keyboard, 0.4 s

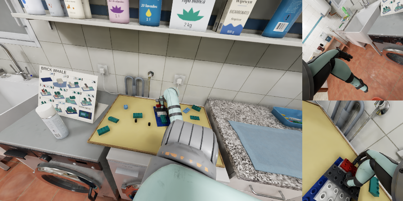R 107 538 630, -8 100 -2, -12 1 99, 16, tips 14 19 90, 14 59 92, 5 38 54. L -524 337 -16, 0 100 0, 91 0 -41, 81, tips 13 10 103, 18 -89 104, 3 -90 105. Base. Head -66 36. Camera 1432, 4 61 79, 100 -7 0

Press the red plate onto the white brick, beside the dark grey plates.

R> d1 f4 s1 x15 thumb 1 1 0 index 0 0 -1
